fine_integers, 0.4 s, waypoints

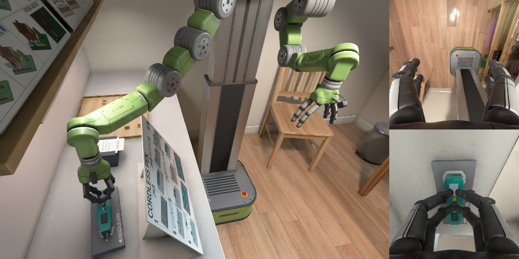R 438 -646 74, 16 1 -99, -14 99 -1, 2, tips 19 -8 146, 18 10 145, -18 6 146, -18 -7 146. L 348 172 239, 0 0 -100, 0 -100 0, 126, tips 18 74 147, 18 -74 147, -18 -74 147, -18 74 147. Base. Camera 922 -466 734, -75 20 -63, 22 97 5
43771,-64632,7438,-2070,29773,13,228,1854,-804,14558,1842,1024,14536,-1842,618,14616,-1842,-678,14595,34829,17178,23889,-31408,3,24,12610,1842,7400,14657,1842,-7408,14653,-1842,-7408,14653,-1842,7408,14653,0,0,0

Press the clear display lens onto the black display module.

43805,-64575,6900,-1847,29795,91,0,1855,-610,14479,1842,724,14466,-1842,284,14488,-1842,-348,14468,34829,17177,23886,-31419,3,19,12610,1842,7400,14657,1842,-7408,14653,-1842,-7408,14653,-1842,7408,14653,41,-4,1
